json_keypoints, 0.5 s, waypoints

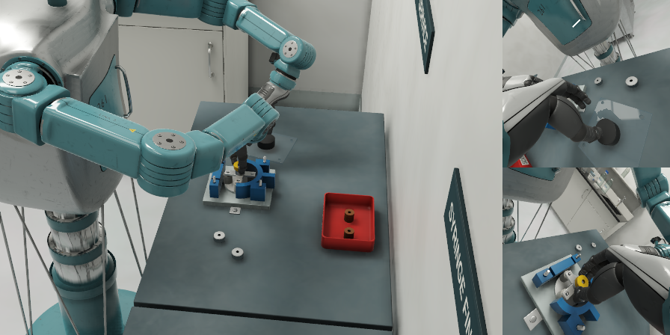R 420 1 74, 0 -1 -100, -33 95 -1, 20, tips 15 30 124, 25 64 125, 7 65 125. L 444 154 53, 0 0 -100, 71 71 0, 52, tips 15 -14 124, 23 -80 126, 6 -80 125. Base. Camera 600 -1296 1062, -9 79 -61, 99 12 0
{"right": {"points": [420.0, 1.6, 193.5, 427.0, -18.1, 73.7, 413.9, 19.7, 73.4], "thumb": [15.5, 29.6, 123.8], "index": [24.6, 64.4, 125.2], "middle": [6.7, 64.8, 124.8]}, "left": {"points": [444.1, 153.7, 172.7, 469.2, 179.2, 52.8, 418.6, 128.6, 52.7], "thumb": [15.3, -13.6, 124.3], "index": [23.4, -80.3, 125.5], "middle": [6.3, -80.0, 125.0]}, "base": [0.0, 0.0, 0.000]}

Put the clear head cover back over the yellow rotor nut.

{"right": {"points": [420.0, 1.3, 194.0, 415.2, -11.4, 74.1, 424.5, 13.0, 74.0], "thumb": [16.3, 43.0, 119.8], "index": [22.9, 56.5, 123.0], "middle": [6.4, 58.2, 122.0]}, "left": {"points": [443.8, 154.1, 172.4, 468.6, 179.8, 52.4, 418.6, 128.9, 52.4], "thumb": [15.4, -13.0, 124.3], "index": [23.4, -79.9, 125.1], "middle": [6.4, -79.9, 124.8]}, "base": [0.6, 0.0, 0.000]}
